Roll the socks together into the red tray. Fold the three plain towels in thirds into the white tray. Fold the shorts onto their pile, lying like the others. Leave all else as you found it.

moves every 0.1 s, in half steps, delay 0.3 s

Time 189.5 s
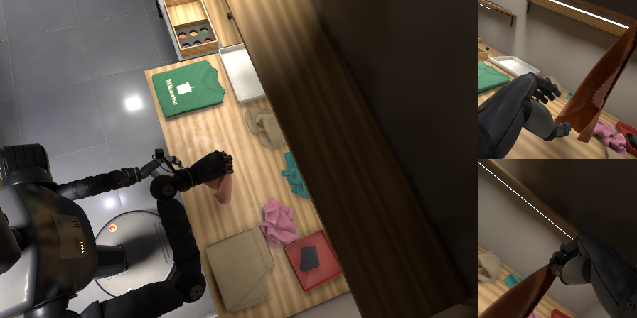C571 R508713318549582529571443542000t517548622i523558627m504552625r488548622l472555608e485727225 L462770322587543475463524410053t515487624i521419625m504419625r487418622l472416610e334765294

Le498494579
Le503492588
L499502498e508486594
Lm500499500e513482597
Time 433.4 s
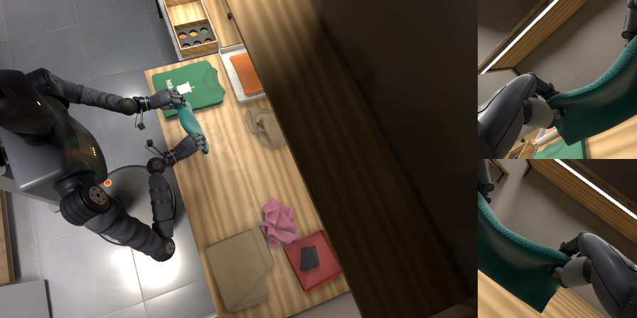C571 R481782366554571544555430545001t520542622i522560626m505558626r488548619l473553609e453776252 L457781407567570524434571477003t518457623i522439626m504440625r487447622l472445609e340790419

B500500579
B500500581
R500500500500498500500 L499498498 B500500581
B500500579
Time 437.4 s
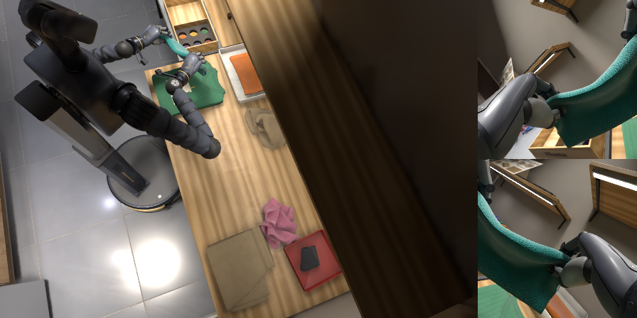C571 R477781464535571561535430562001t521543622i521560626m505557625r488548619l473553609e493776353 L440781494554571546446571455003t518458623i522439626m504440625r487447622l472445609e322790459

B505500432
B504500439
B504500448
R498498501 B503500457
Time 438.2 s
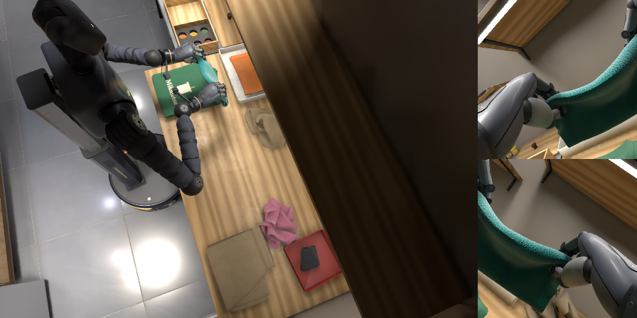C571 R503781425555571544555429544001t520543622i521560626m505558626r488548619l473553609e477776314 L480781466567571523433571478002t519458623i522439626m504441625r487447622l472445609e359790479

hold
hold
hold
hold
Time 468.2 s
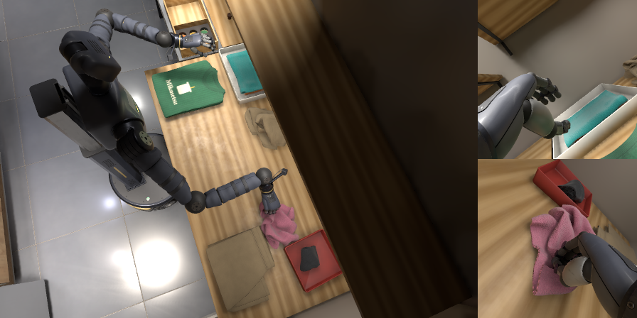C571 R568836304501600497546496411000t516553617i521559623m504556622r488560621l473562609e480792298 L487793488570571503429571497045t515483625i521423625m504423625r487422622l472420609e361780517

Rt502515495i499494498m500498500r500496500l500497500
Rt504532484i499485494m500494497
Rt505532482i499483493m500493497
Rt503518490i500488495m500496498l500499500
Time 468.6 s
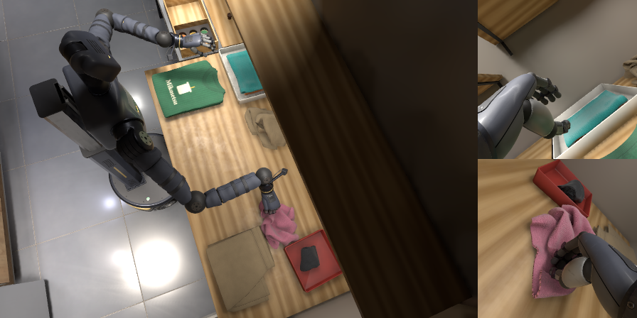C571 R568836304501600497546496411004t515539624i521560625m504557624r488559622l473561609e480792298 L487793489571571503429571497045t515483625i521423625m504423625r487422622l472420609e361780517

Rt500483505i500501501m500505502r500504500l500504500
Rt500482505m500506503r500505500
R500500500t500494504i500498501m500500502r500496500l500495500
R500496500t500500502i500496501r500496500l500495500
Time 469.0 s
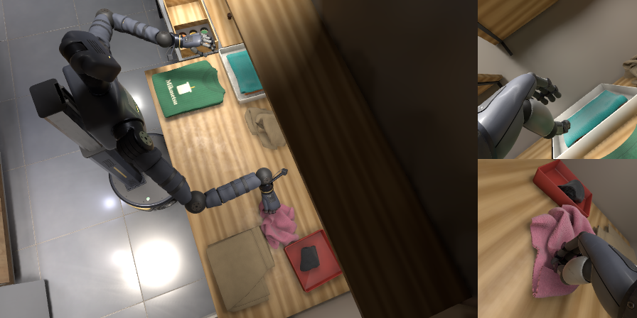C571 R568836304501600497546496411000t515552619i521558624m504555623r488556622l473558609e480792298 L487793488570571503429571497045t515483625i521423625m504423625r487422622l472420609e361780517

R500492500500498500500i500495500m500496501r500495500l500495500
R500484500499498498500t500505500i500494499m500495500r500494500l500495500
R500478500499496498500i500494499m500495500l500495500
R500472503499496498500t500505500m500494500r500494500l500495500
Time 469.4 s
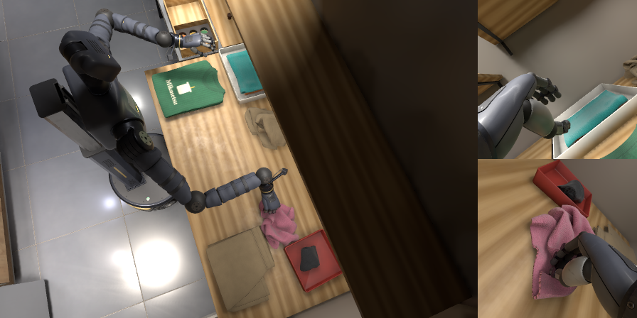C571 R568836304501600497546496411000t515541624i521557626m504556625r487555622l473556609e480792298 L487793489570571503429571497045t515483625i521423625m504423625r487422622l472420609e361780517

R500472503499496498500i500494499m500495500
R500474503499496498500t501511496i499493498m501495498
R500476503497496500500t503529487i498483493m501492495
R500482503497498500500t506543476i497475488m502488493
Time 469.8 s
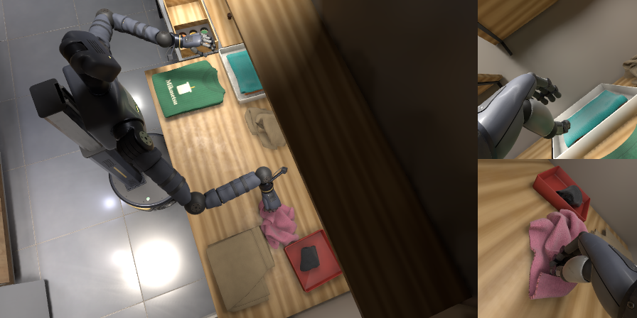C571 R568832305502600496548495413000t515542625i521553626m504551626r487549622l473551609e480790297 L487793488570571503429571497045t515483625i521423625m504423625r487422622l472420609e361780517

R501488502t507545473i497473486m501487492
R500494500t508543474i498473486m503487493
Rt502494501i500499499m502503500r500504500l500504500
hold
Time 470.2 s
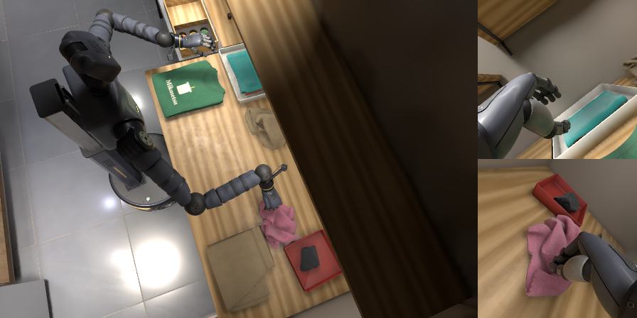C571 R568827305503600494550493414000t513546624i520552626m503548625r487547622l473549609e481789296 L487793488570571503429571497045t515483625i521423625m504423625r487422622l472420609e361780517

Rt501494500i500499500m500502500l500503500
Rt501506496i499493498m500499499
Rt500505497i499494498
Rt500501499i499497499m500501500
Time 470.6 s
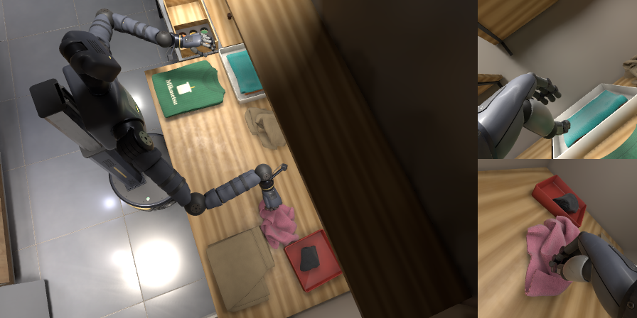C571 R568826305503600494550493414000t514546624i522553626m504549625r487550622l473552609e481789296 L487793488570571503429571497045t515483625i521423625m504423625r487422622l472420609e361780517

Rt500501499
R504498499500498500500t500501500
R511494498500494500500t500497500i500501500m499504501r500503500l500503500
R517490495502494499500t500490501i501510501m499509501r500508500l500505500
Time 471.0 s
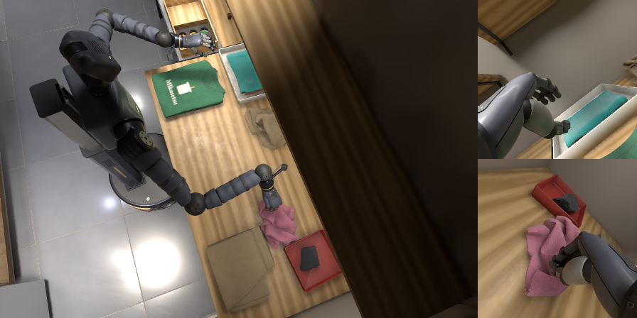C571 R568826305503600494550493414000t514545623i522552626m504550625r487551622l473553609e481789296 L487793488570571503429571497045t515483625i521423625m504423625r487422622l472420609e361780517

R518490493502494499500t500488501i501511501m500510501r500508500l500505499
R516492494501492502500i500508500m500507500r500507500l500506500
R517492495501492502500t500494500i499504499m501505500r500506500l500507500
R519490494500494500500t500494500i499504499m500506500r500507500l500509500
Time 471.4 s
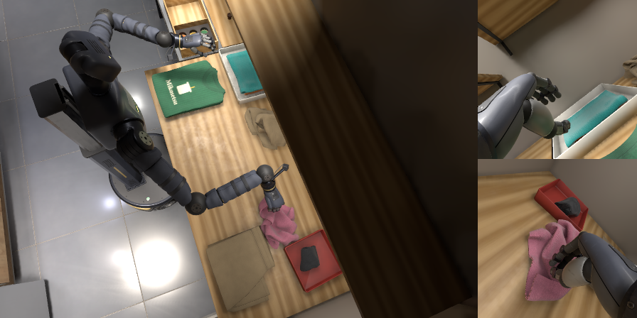C571 R571825305504600495553494416003t514539623i522557627m503556625r487556622l473557609e481788296 L487793488570571503429571497045t515483625i521423625m504423625r487422622l472420609e361780517

R517490495500494500500r500505500
R518494493500492500500t501495500i500505500m500505500r500505500l500506500
R522498492500490500500i499503500m501503500
R523498490501490502500t501496501i499504500m501505500r500505500l499505500
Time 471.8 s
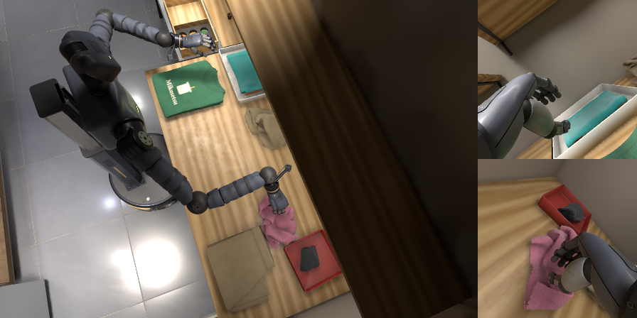C571 R575823303503600495558494418020t514529624i522565626m503564626r487564622l473566609e483787297 L487793488570571503429571497045t515483625i521423625m504423625r487422622l472420609e361780517

R523498490503488500500
R523500490502488499500t500495500i500505499m500505499r500505500l500505500
R523500490500490500500m500503500
R522500492500490500500t500495500i500505500m500505500r500505500l500505500
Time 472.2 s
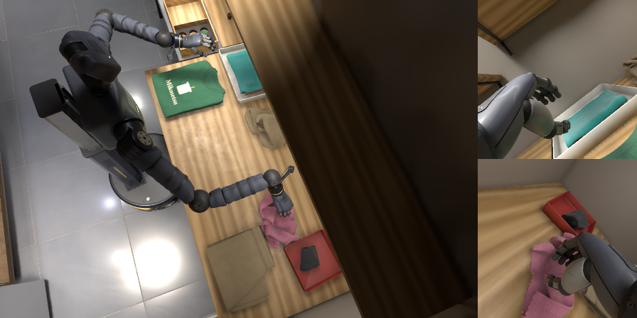C571 R579822302502600496563496423029t515525624i521569626m504569626r487570622l473572609e485785298 L487793488570571503429571497045t515483625i521423625m504423625r487422622l472420609e361780517

R523500490500488500500
R523500490500488500500t500495500i500505500m500505500r500505500l500505500
R523498490500490500500i500503500
R519502491500490500500t500495500i500505500m500504500r500504500l500504500
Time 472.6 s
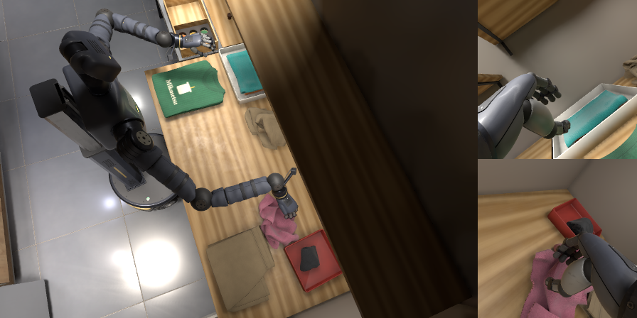C571 R584822300503600497570496428040t515520624i521575625m504575625r487575622l473577609e487784300 L487793488570571503429571497045t515483625i521423625m504423625r487422622l472420609e361780517

R516506494500492500500i500503500m500503500r500503500l500503500
R513510497501492502500t500495500i500505500m500505500r500505500l500504500
R513512497503492500500i500503500l500503500
R512512495502494499500t500495500i500505500m500505500r500505500l500505500
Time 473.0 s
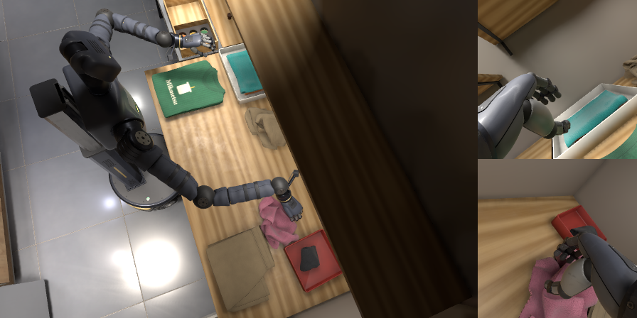C571 R589823298502600497575497434050t515515624i521580625m504579625r487580622l473582609e489782302 L487793488570571503429571497045t515483625i521423625m504423625r487422622l472420609e361780517

R512510495500494500500i500503500l500503500
R513510497500492500500t500495500i500505500m500504500r500504500
R511512498500492500500i500503500m500503500
R509518498
